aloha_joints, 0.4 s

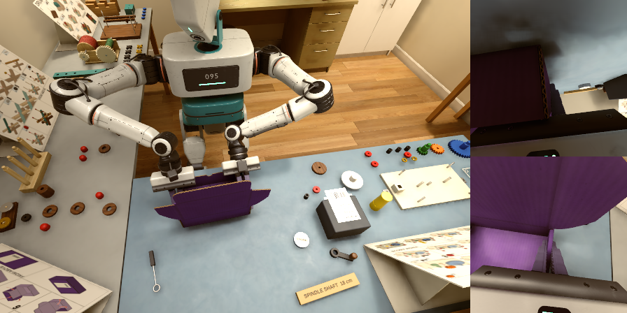R joints 111 37 -117 108 -108 60 -107, 562 -155 31, 50 3 -86, 7 -100 0, 9. L joints 100 19 -118 115 -149 82 -64, 561 70 27, 84 5 -54, -6 100 0, 10. Torso joints 230. Base. Camera 879 -30 771, -58 10 -81, 15 99 1
[1.747, 0.333, -2.057, 2.013, -2.598, 1.438, -1.114, 0.08, 1.941, 0.648, -2.040, 1.879, -1.880, 1.055, -1.867, 0.07, 0.230, 0.000, 0.000, 0.000]

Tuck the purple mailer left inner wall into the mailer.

[1.695, 0.306, -2.109, 1.989, -2.696, 1.460, -1.048, 0.14, 1.941, 0.644, -2.038, 1.874, -1.877, 1.055, -1.868, 0.17, 0.229, 0.000, 0.000, 0.000]
